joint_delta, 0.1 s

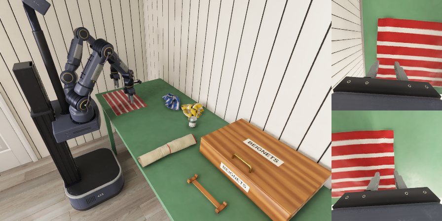R joints -24 40 -6 106 -23 43 37, 429 -78 79, 0 0 -100, 1 -100 0, 40. L joints -12 31 -24 110 -12 39 2, 427 262 78, -1 0 -100, 1 -100 0, 44. Torso joints 508. Base. Camera 19 -1288 794, 43 72 -55, 85 -52 -1

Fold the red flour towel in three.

R524544505425506521471504 L521553518422518522490500 B500500500
